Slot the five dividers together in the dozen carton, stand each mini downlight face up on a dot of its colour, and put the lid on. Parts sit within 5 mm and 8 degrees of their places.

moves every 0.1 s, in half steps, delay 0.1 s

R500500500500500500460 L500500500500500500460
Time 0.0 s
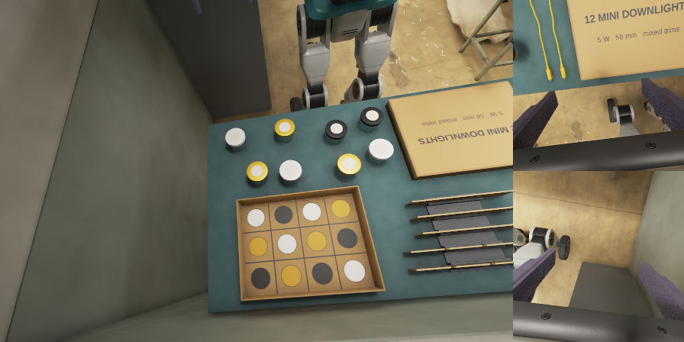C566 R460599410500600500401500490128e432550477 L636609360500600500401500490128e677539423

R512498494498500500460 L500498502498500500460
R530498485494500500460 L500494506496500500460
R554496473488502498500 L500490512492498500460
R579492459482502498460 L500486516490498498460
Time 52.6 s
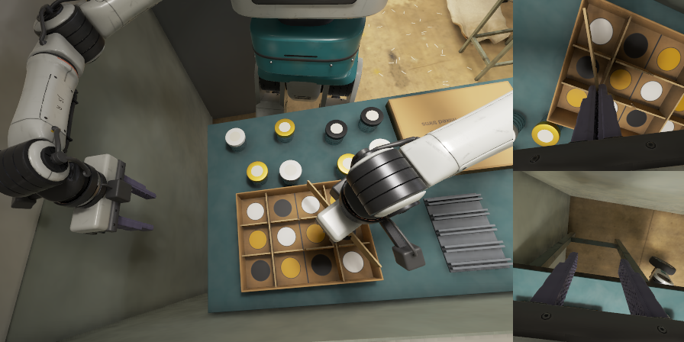C566 R416625279500600500491500600063e398566352 L519633272501600501415501448002e588553305

L416502481498536502500
L442502487498524500500
L468500491498514500500
L488500496
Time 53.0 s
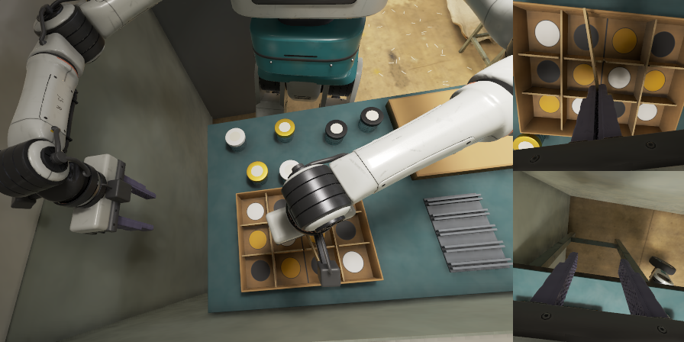C566 R416625279500600500491500600063e398566352 L503634268501600500405501469002e569556303

hold
hold
hold
L500512498
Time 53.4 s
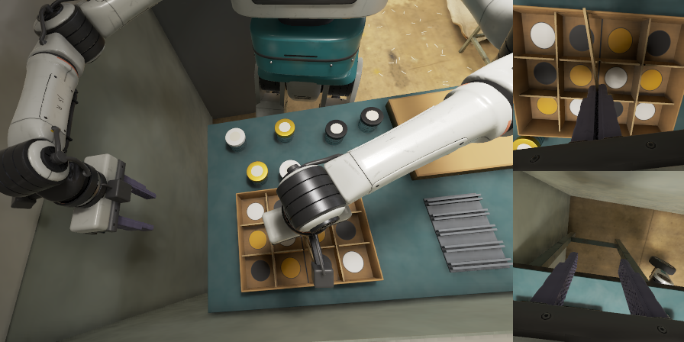C566 R416625279500600500491500600063e398566351 L502634268500600500404500470002e568557303

L500524498500502500500
L500522500500508500500
L500510500500512500500
L500506500500520500500
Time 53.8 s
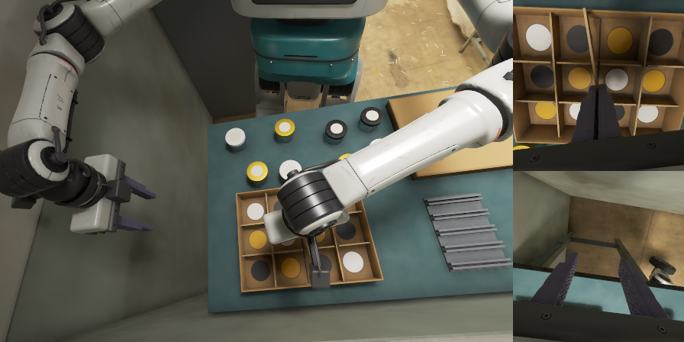C566 R416625279500600500491500600063e398566352 L502638268500600500403500474002e568559303

L500506500500524500500
L500506500500520500500
L500506500500514500500
L500512500
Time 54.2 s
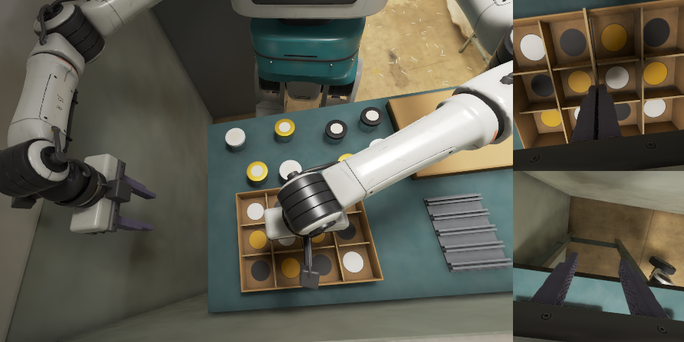C566 R416625279500600500491500600063e398566352 L502639268500600500401500489002e568560302

L500518500
L500524500
L500526500
L500530500
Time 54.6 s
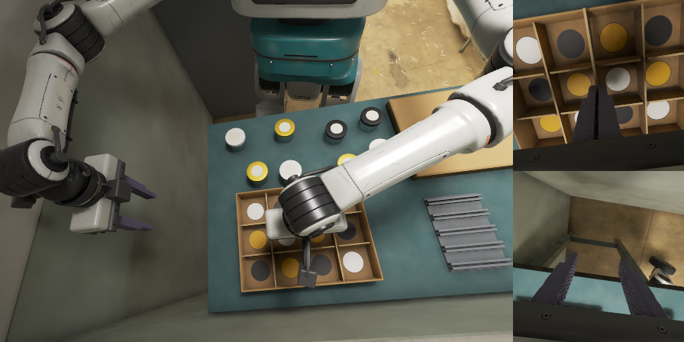C566 R416625279500600500491500600063e398566351 L502643268500600500400500491002e567562302

L500532500
L500530502
L500528502
L500524500
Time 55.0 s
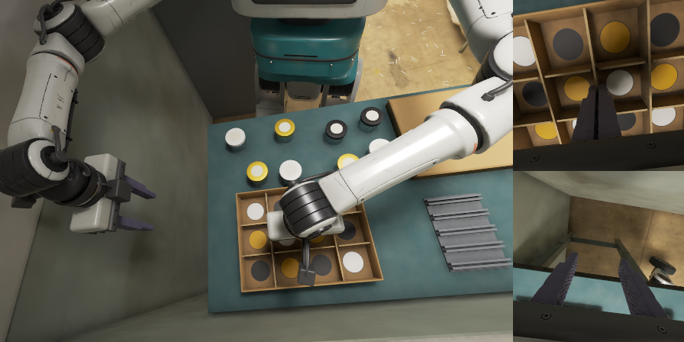C566 R416625279500600500491500600063e398566352 L502648268500600500400500491002e567564302

L500520500
L500514500
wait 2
L500502498
hold
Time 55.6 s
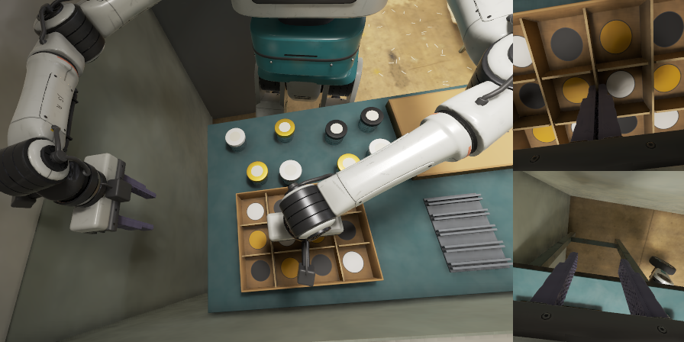C566 R416625279500600500491500600063e398566352 L502650268500600500400500491002e566566302

hold
hold
L500500500
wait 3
L500500500500500500518
hold
hold
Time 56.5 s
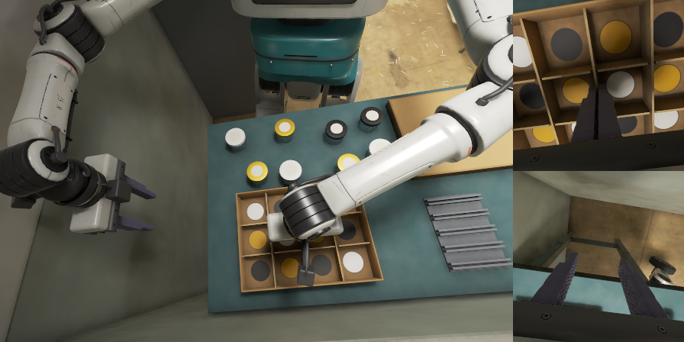C566 R416625279500600500491500600063e398566352 L502650268500600500400500491002e566566302

hold
L500498500
L500486500
L502468502
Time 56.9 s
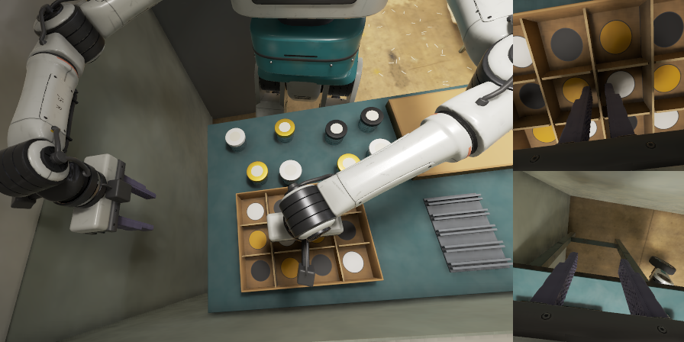C566 R416625279500600500491500600063e398566352 L502650268500600500400500491020e566566302

L506438508500502500500
L516422522500504500540
L543438551500510500540
L565466579500514500540
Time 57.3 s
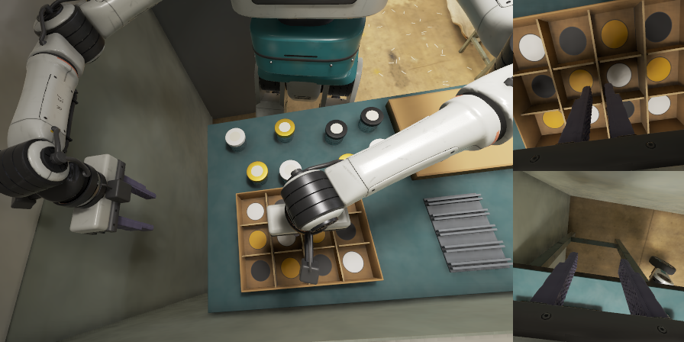C566 R416625279500600500491500600063e398566351 L504638270500600500400500492020e571559302

L578486593500516500540
L580496597502518500540
L580502597504518500522e593488528
L578506595502516498500
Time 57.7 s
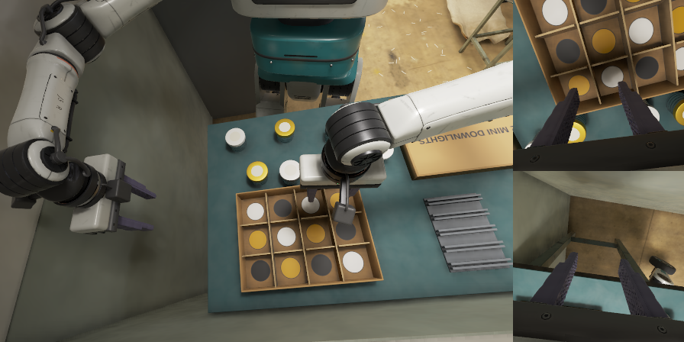C566 R416625279500600500491500600063e398566351 L519633289499600499400499504060e592554306

L569516585502514498500
L555526569502512498500
L535534543504508498500
L516534522
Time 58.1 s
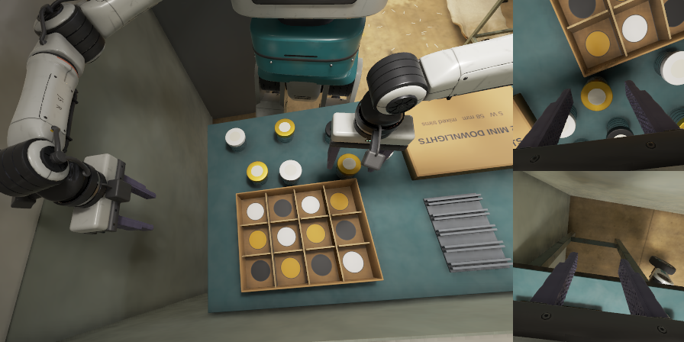C566 R416625279500600500491500600063e398566352 L534636307499600499401500515080e608555312

L506520508
hold
L500500500500500500500
hold
L498502500
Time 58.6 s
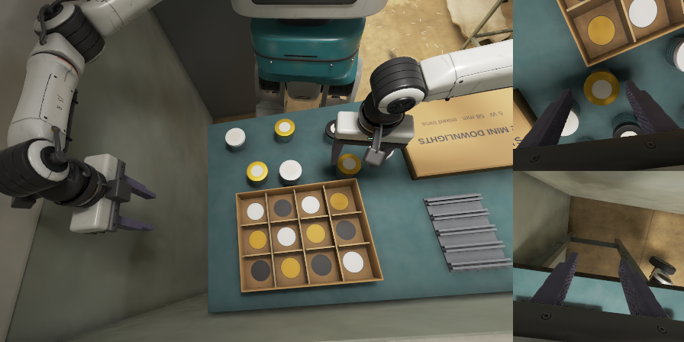C566 R416625279500600500491500600063e398566352 L536641309500600500401500517080e609557313

L494508502
L492516502
L494522500
L498522500500500500467
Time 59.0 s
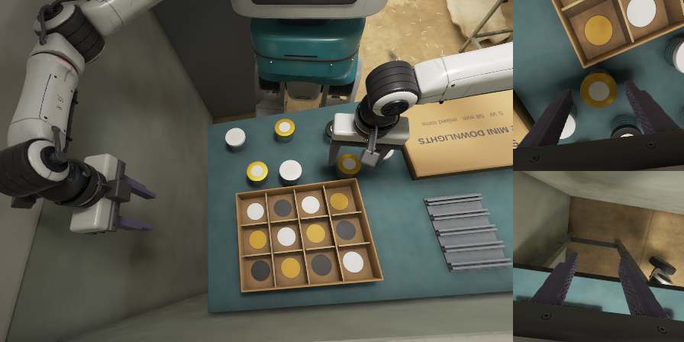C566 R416625279500600500491500600063e398566352 L535643310500600500401500517080e608558312

hold
hold
hold
hold
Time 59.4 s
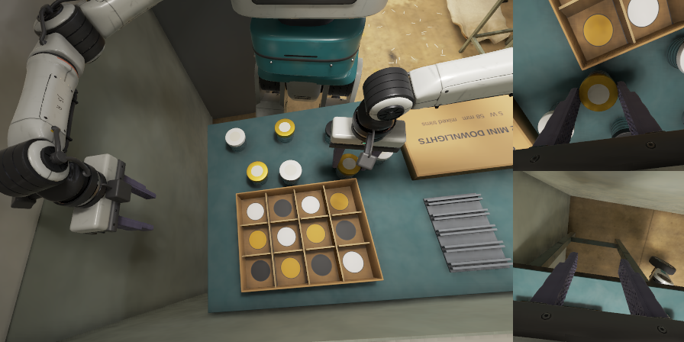C566 R416625279500600500491500600063e398566351 L535645310500600500401500517056e608559311

hold
L500496500
L500478500
L498454498
L494430488e500462506
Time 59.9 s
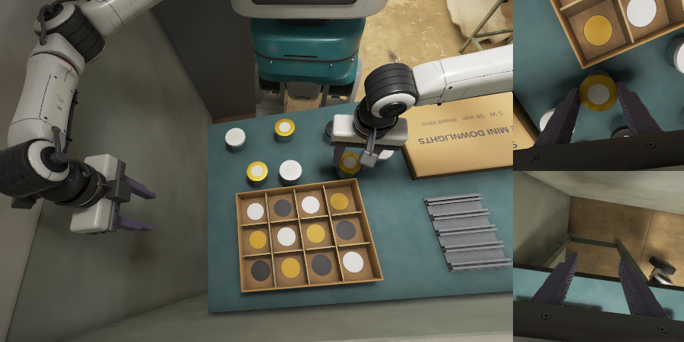C566 R416625279500600500491500600063e398566352 L535642310500600500401500517056e608558312

L483420470e490458502
L463440435e462474487
L444468405e440486475
L436488391
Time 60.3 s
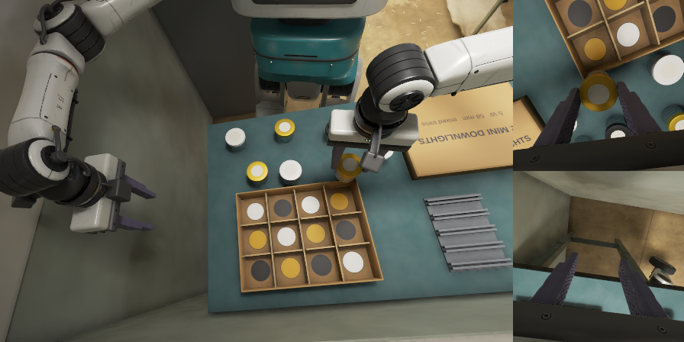C566 R416625279500600500491500600063e398566351 L529628299500600500401500517056e605551311

L436496389
L442500397
L450504411
L463504433
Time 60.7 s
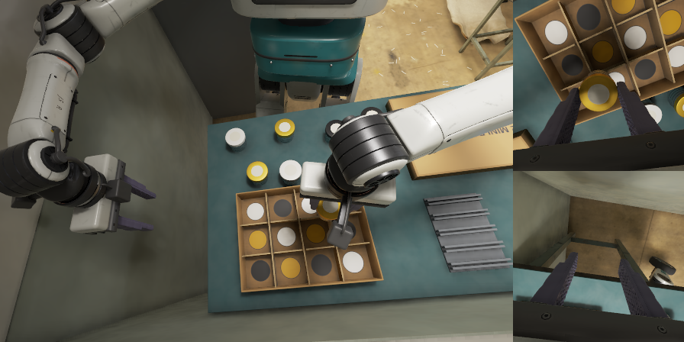C566 R416625279500600500491500600063e398566352 L516627277500600501401500517056e587552305

L475502456
L488500478
hold
hold
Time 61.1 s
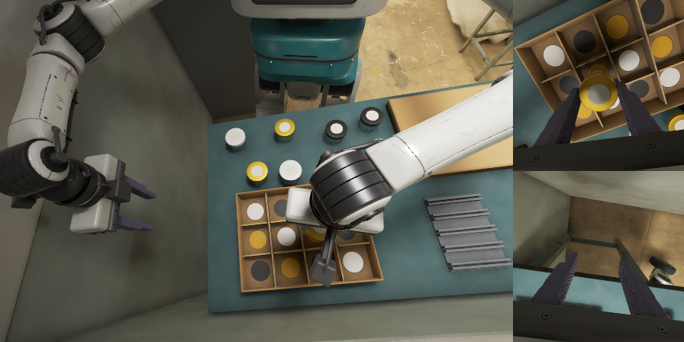C566 R416625279500600500491500600063e398566352 L511627269500600500401500517056e578554303

L502504500
L500516498
L500534498500502500500
L500550500
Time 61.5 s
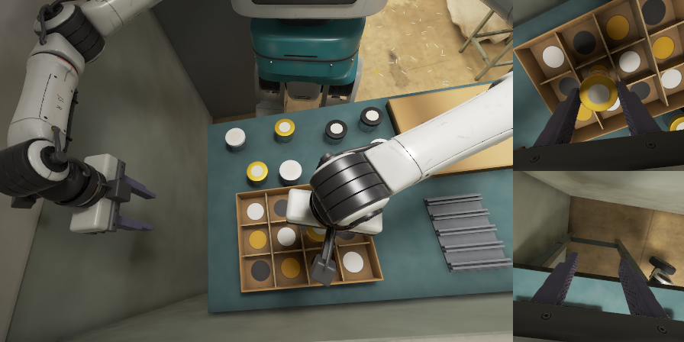C566 R416625279500600500491500600063e398566352 L511630268500600500401500517056e578555303

L500560502
L502554500
L500540500
L500526500
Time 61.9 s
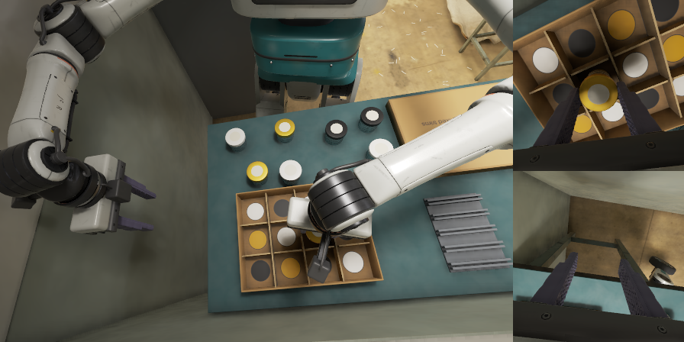C566 R416625279500600500491500600063e398566352 L512641268500600500402500518056e577561302

L500516500500500500510
L500508500500500500509
Le498496500
hold
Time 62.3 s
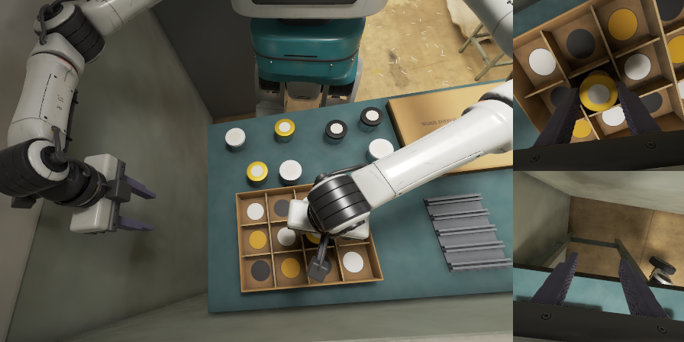C566 R416625279500600500491500600063e398566351 L511644268500600500402500518056e577563302

hold
hold
L500496500
L500482500
L502464504500500500515
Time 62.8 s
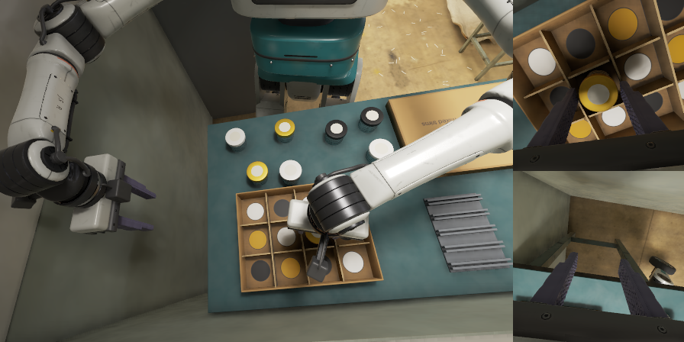C566 R416625279500600500491500600063e398566352 L511644269500600500402500518065e577562302

L518454522
L539456543
L557470565
L569484581
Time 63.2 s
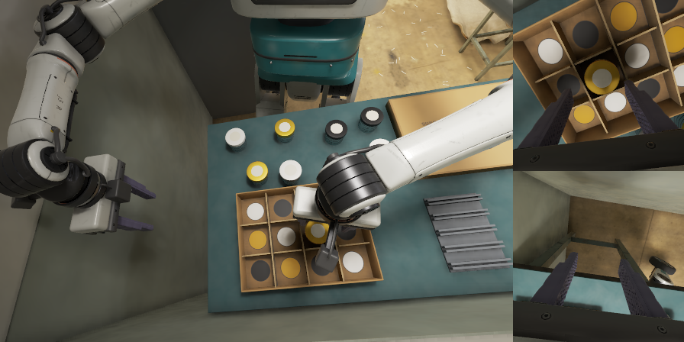C566 R416625279500600500491500600063e398566351 L515636273500600499402500518080e584557304

L576494587e591484530
L578500589502498500500e589488536
L578500589
L578500589
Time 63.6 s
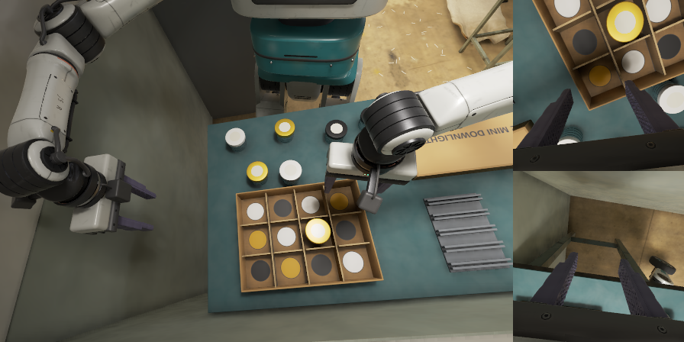C566 R416625279500600500491500600063e398566351 L531634292499600499401500517080e604554310

L578502589
L576506587
L567516577
L555526563e553516547
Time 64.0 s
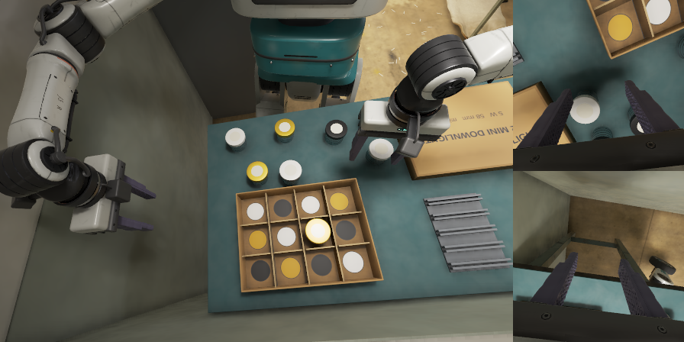C566 R416625279500600500491500600063e398566351 L548634311499600499401499517080e622556322

L535532539
L516530518
L506520506
hold
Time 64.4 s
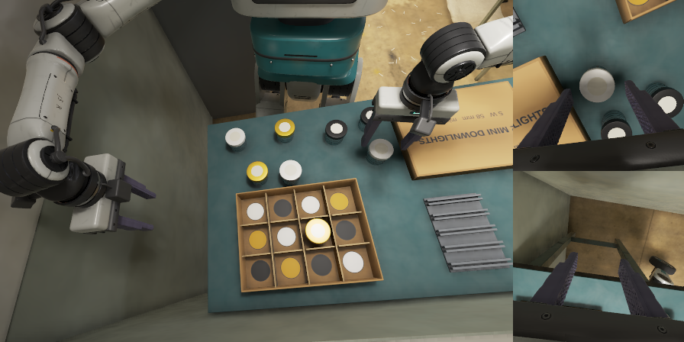C566 R416625279500600500491500600063e398566352 L556640320499600499401500517080e630560329

hold
hold
L498486494
L498468486
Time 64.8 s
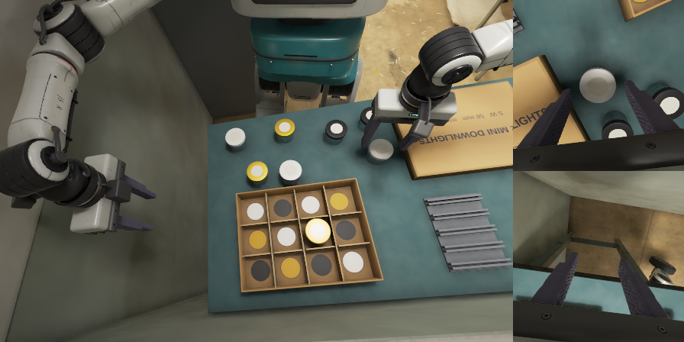C566 R416625279500600500491500600063e398566352 L556640320500600500401500517080e630560329

L496446476
L495430470
L493414464
L493406460e486458496
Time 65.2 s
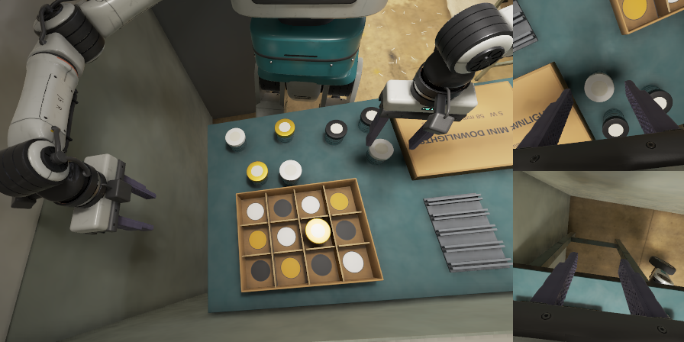C566 R416625279500600500491500600063e398566352 L555627315500600500401500517080e629556329

L493412462
L493426468
L496446478
L498464484
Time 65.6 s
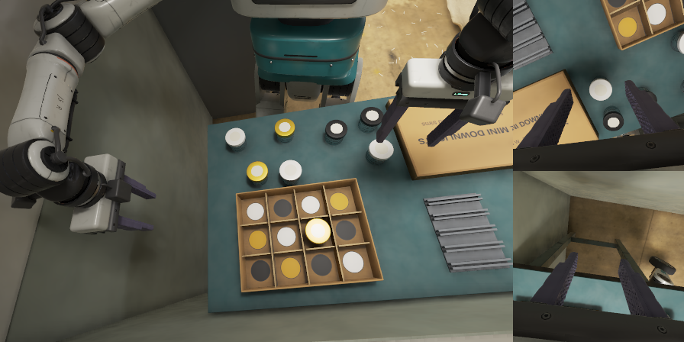C566 R416625279500600500491500600063e398566352 L554609307500600500401500517080e626549328

L500482492
hold
hold
L502516508
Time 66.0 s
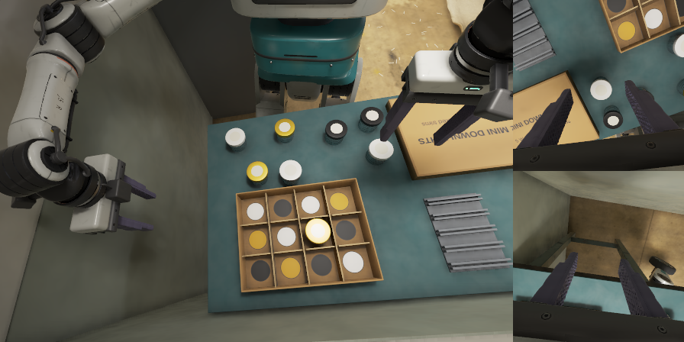C566 R416625279500600500491500600063e398566352 L553606305500600500401500517080e625547327

L502534518
L504554528
L507570538
L509584544e514528510
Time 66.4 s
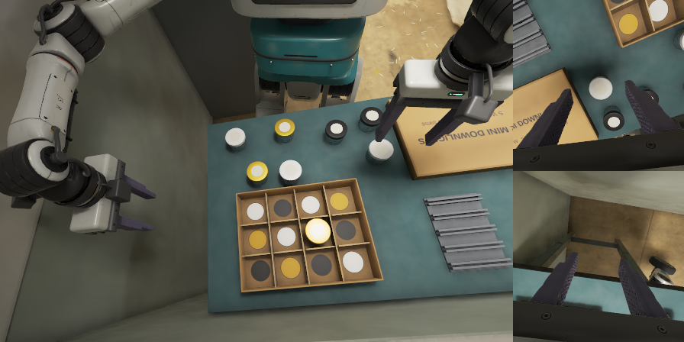C566 R416625279500600500491500600063e398566352 L554615310500600500401500517080e627550328

L509592544e516528510
L507586538
L504574528
L502556516
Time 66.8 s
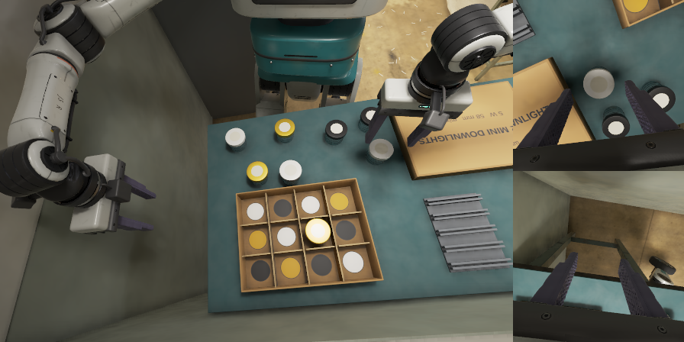C566 R416625279500600500491500600063e398566352 L556634319500600500401500517080e630556329

L500538506
L500520502
hold
hold
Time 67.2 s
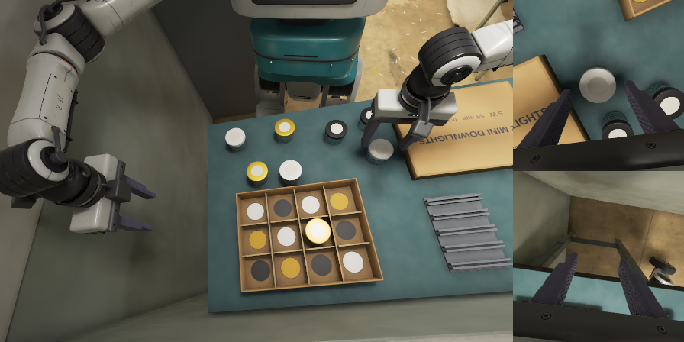C566 R416625279500600500491500600063e398566352 L556641320500600500401500517080e630560329

hold
hold
L500484492
L498468486
L496448478
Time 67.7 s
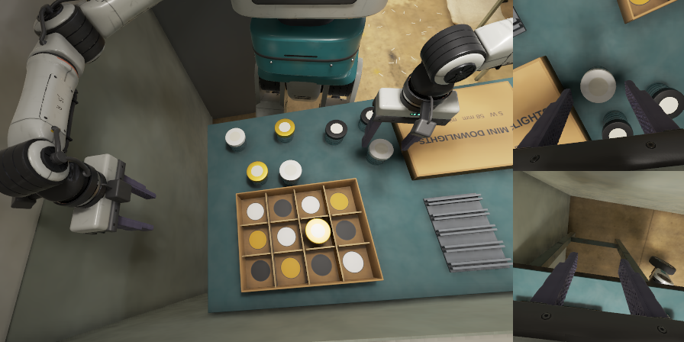C566 R416625279500600500491500600063e398566352 L556638319500600500401500517080e630560329

L495430470e490468498
L493414464e490460498
L493406460
L493412462
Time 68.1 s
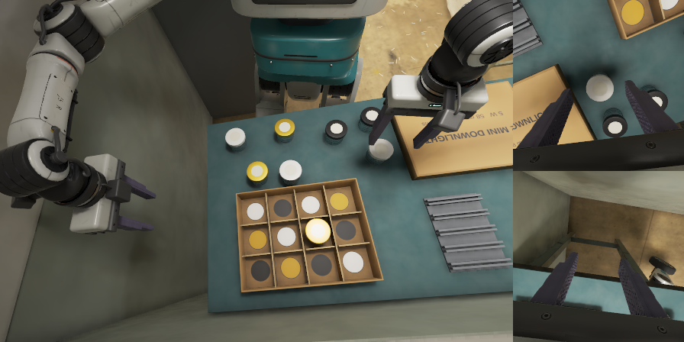C566 R416625279500600500491500600063e398566351 L555622312500600500401500517080e629553329

L495424468
L496444476
L498464484
L500484492
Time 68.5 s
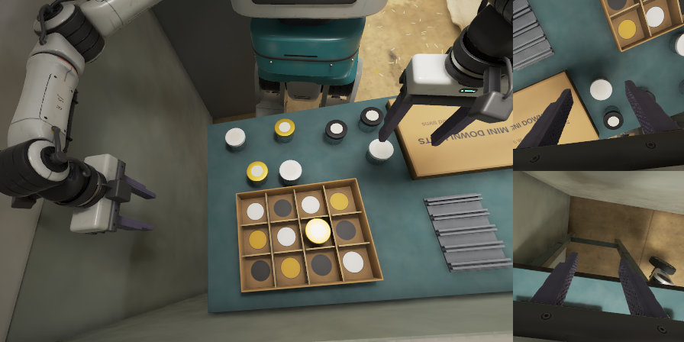C566 R416625279500600500491500600063e398566351 L554607306500600500401500517080e626548328

L500496498
L500500500
hold
L500502500
L500516508
L502532518
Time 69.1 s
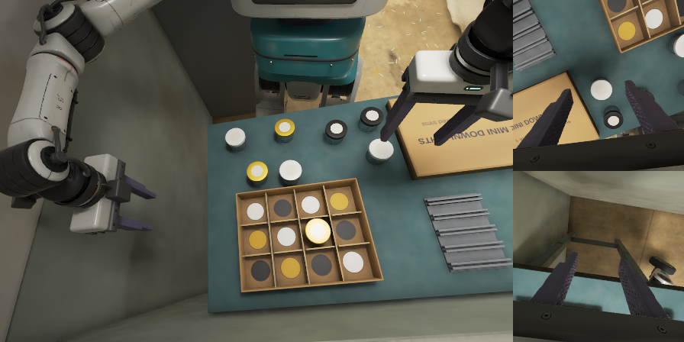C566 R416625279500600500491500600063e398566352 L554606305500600500401500517080e625547327

L506552528e510516508
L507570538e514520510
L507584544500500500500e516530508
L507592544e512534504
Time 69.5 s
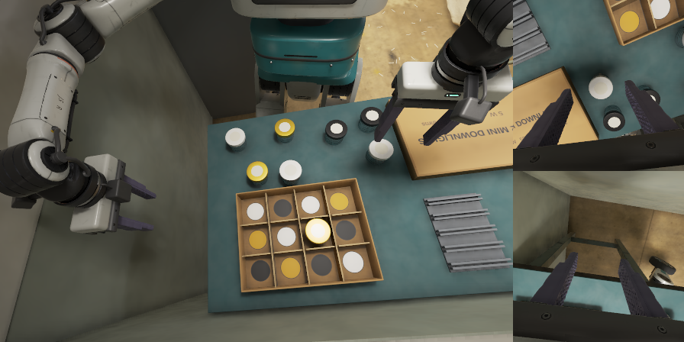C566 R416625279500600500491500600063e398566352 L555617311500600500401500517080e628551329

L507586536e508532502
L504574528e506528500
L502556516
L502540508
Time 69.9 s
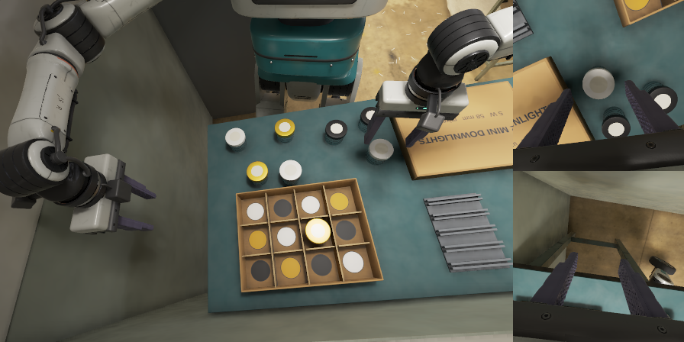C566 R416625279500600500491500600063e398566352 L556635319500600500401500517080e630557329

L502520502
L500506500
hold
hold
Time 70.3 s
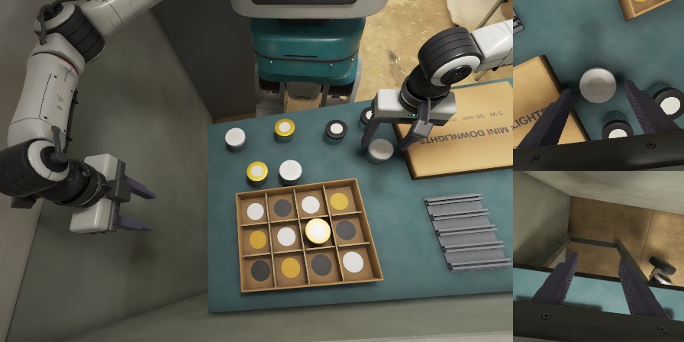C566 R416625279500600500491500600063e398566352 L556641320500600500401500517080e630560329

L500484494
L498466486
L496446478
L493430470
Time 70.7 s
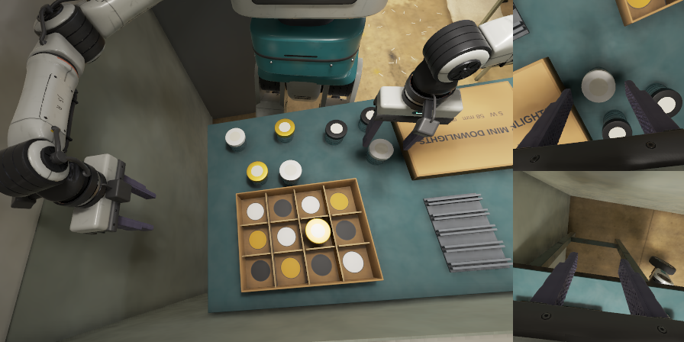C566 R416625279500600500491500600063e398566352 L556636318500600500401500517080e630559329

L493414462
L493406460e486458496
L493412462
L493424468
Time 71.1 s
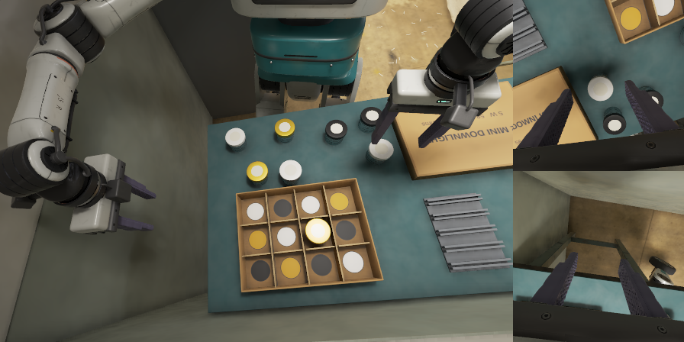C566 R416625279500600500491500600063e398566351 L554617310500600500401500517080e628552329

L496446476
L498464484
L500482492
hold
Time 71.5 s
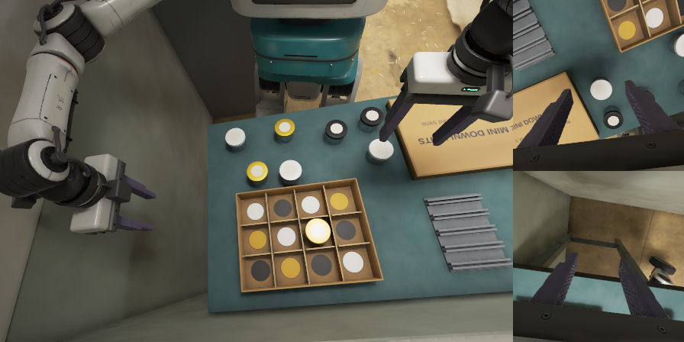C566 R416625279500600500491500600063e398566351 L553606306500600500401500517080e625547327

hold
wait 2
L502514508
L502532518
L504554528
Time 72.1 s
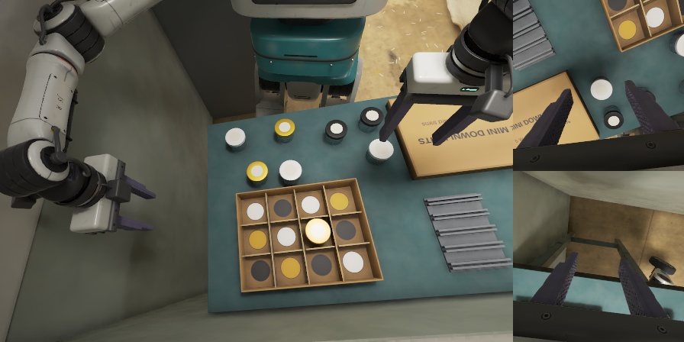C566 R416625279500600500491500600063e398566352 L554608307500600500401500517080e625547327

L507572538e516522510
L509584544
L507590546
L507586538
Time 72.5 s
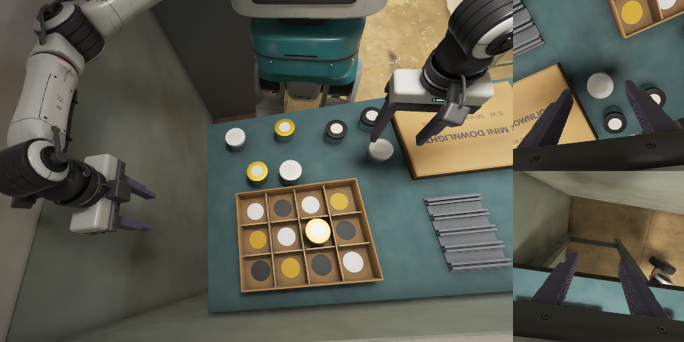C566 R416625279500600500491500600063e398566352 L555624315500600500401500517080e628552329

L504574526
L502556516
L502540508
L500520502
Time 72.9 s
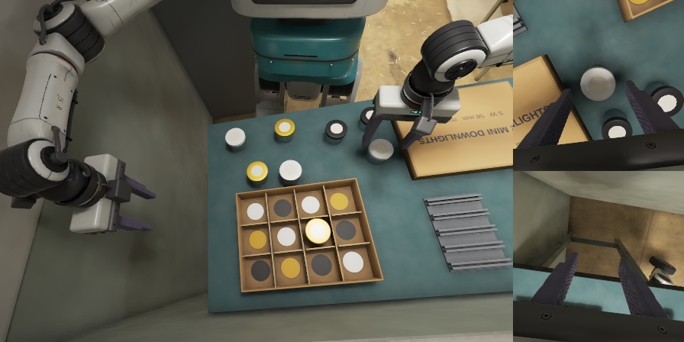C566 R416625279500600500491500600063e398566352 L556639320500600500401500517080e630559329

hold
hold
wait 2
L500484494
L498468486e500480502
